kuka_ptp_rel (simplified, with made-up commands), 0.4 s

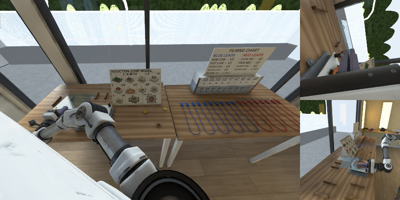R joints -65 95 -124 67 -152 93 29, 402 729 145, 87 48 -10, 9 4 100, 3. Torso joints 674. Base. Camera 245 36 632, 66 32 -68, 44 -90 0

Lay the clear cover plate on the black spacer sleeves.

PTP_REL {A1 -0.02, A2 -0.03, A3 0.00, A4 -0.06, A5 0.00, A6 -0.03, A7 -0.02}
GRIP(0.3)
SET_base({forward -2.5, left -65.5, turn_left 0.00})
